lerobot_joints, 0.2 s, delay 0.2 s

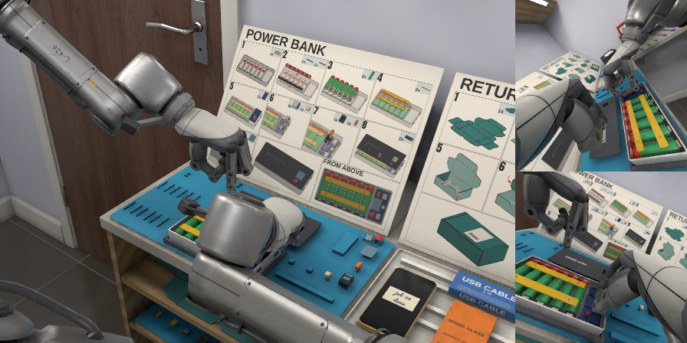R joints 51 49 -76 124 8 -71 102, 604 -74 31, 21 25 -94, 98 -1 22, 0, tips 18 39 123, 19 62 124, 7 48 70, -11 45 62. L joints 96 52 -119 106 51 6 40, 640 33 81, 8 -25 -97, -30 92 -26, 0, tips 22 -47 87, 19 -51 134, 6 -47 80, -11 -43 72. Torso joints 651. Base. Camera 65 -489 604, 66 53 -53, 63 -78 0
{"right_j1.pos": 51.2, "right_j2.pos": 49.0, "right_j3.pos": -76.4, "right_j4.pos": 124.4, "right_j5.pos": 7.8, "right_j6.pos": -71.3, "right_j7.pos": 101.7, "right_grip.pos": 0, "right_thumb_x.pos": 17.7, "right_thumb_y.pos": 39.2, "right_thumb_z.pos": 123.0, "right_index_x.pos": 18.8, "right_index_y.pos": 62.5, "right_index_z.pos": 124.5, "right_middle_x.pos": 7.3, "right_middle_y.pos": 48.1, "right_middle_z.pos": 69.6, "right_ring_x.pos": -11.0, "right_ring_y.pos": 45.3, "right_ring_z.pos": 62.3, "left_j1.pos": 96.0, "left_j2.pos": 51.8, "left_j3.pos": -119.0, "left_j4.pos": 106.5, "left_j5.pos": 51.3, "left_j6.pos": 5.7, "left_j7.pos": 40.4, "left_grip.pos": 0, "left_thumb_x.pos": 22.5, "left_thumb_y.pos": -47.4, "left_thumb_z.pos": 86.7, "left_index_x.pos": 18.7, "left_index_y.pos": -50.7, "left_index_z.pos": 134.2, "left_middle_x.pos": 6.3, "left_middle_y.pos": -46.8, "left_middle_z.pos": 80.1, "left_ring_x.pos": -10.6, "left_ring_y.pos": -43.4, "left_ring_z.pos": 71.5, "t1.pos": 650.7, "forward.pos": 0.0, "left.pos": 0.0, "turn_left.pos": 0.0}

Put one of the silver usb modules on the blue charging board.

{"right_j1.pos": 51.0, "right_j2.pos": 49.2, "right_j3.pos": -76.3, "right_j4.pos": 124.2, "right_j5.pos": 7.8, "right_j6.pos": -70.9, "right_j7.pos": 101.6, "right_grip.pos": 0, "right_thumb_x.pos": 18.7, "right_thumb_y.pos": 45.2, "right_thumb_z.pos": 120.5, "right_index_x.pos": 20.0, "right_index_y.pos": 55.5, "right_index_z.pos": 121.3, "right_middle_x.pos": 7.3, "right_middle_y.pos": 48.1, "right_middle_z.pos": 69.7, "right_ring_x.pos": -10.9, "right_ring_y.pos": 44.6, "right_ring_z.pos": 62.7, "left_j1.pos": 96.0, "left_j2.pos": 51.7, "left_j3.pos": -119.1, "left_j4.pos": 106.4, "left_j5.pos": 51.3, "left_j6.pos": 5.8, "left_j7.pos": 40.4, "left_grip.pos": 0, "left_thumb_x.pos": 22.4, "left_thumb_y.pos": -47.4, "left_thumb_z.pos": 87.0, "left_index_x.pos": 18.1, "left_index_y.pos": -51.7, "left_index_z.pos": 134.8, "left_middle_x.pos": 6.3, "left_middle_y.pos": -46.8, "left_middle_z.pos": 80.0, "left_ring_x.pos": -10.6, "left_ring_y.pos": -43.4, "left_ring_z.pos": 71.5, "t1.pos": 650.6, "forward.pos": 0.0, "left.pos": -0.1, "turn_left.pos": 0.0}
